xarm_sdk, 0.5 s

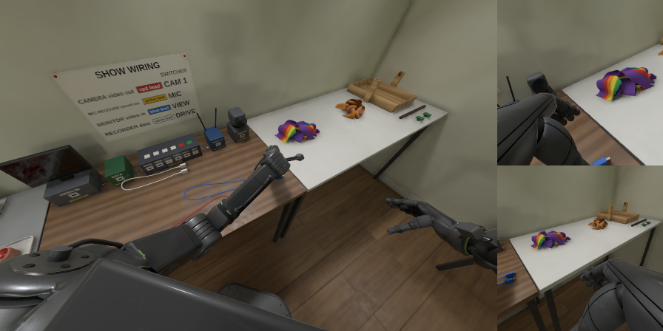R 409 -310 207, 14 64 -76, 97 -26 -4, 81, tips 13 -10 103, 18 89 104, 3 90 105, -11 90 102, -24 88 86. L 614 10 132, 37 -30 -88, -84 -52 -17, 81, tips 13 10 103, 18 -89 104, 3 -90 105, -11 -90 102, -24 -88 86. Base. Camera 127 19 638, 63 16 -76, 25 -97 0
right.set_servo_cartesian([409.0, -310.1, 206.8, -177.1, -40.7, 73.2])
right.set_gripper_position(850)
right.move_thumb(12.6, -10.4, 103.3)
right.move_index(17.7, 89.0, 104.3)
right.move_middle(3.3, 89.6, 105.3)
right.move_ring(-10.5, 89.9, 102.2)
right.move_little(-23.6, 87.9, 85.7)
left.set_servo_cartesian([614.4, 9.8, 131.9, -168.9, -26.4, -63.4])
left.set_gripper_position(850)
left.move_thumb(12.7, 10.4, 103.3)
left.move_index(17.7, -89.1, 104.2)
left.move_middle(3.3, -89.6, 105.2)
left.move_ring(-10.5, -90.1, 102.1)
left.move_little(-23.7, -87.9, 85.7)
base.move(0.0, 0.0, 0.0)

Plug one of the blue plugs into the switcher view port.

right.set_servo_cartesian([409.5, -311.2, 206.2, -177.1, -40.7, 73.2])
right.move_thumb(12.5, -10.3, 103.3)
right.move_index(17.8, 89.0, 104.3)
left.set_servo_cartesian([614.8, 8.8, 131.6, -168.9, -26.4, -63.4])
left.move_thumb(12.6, 10.3, 103.3)
left.move_ring(-10.6, -90.1, 102.1)
base.move(-6.4, 16.5, -2.7)
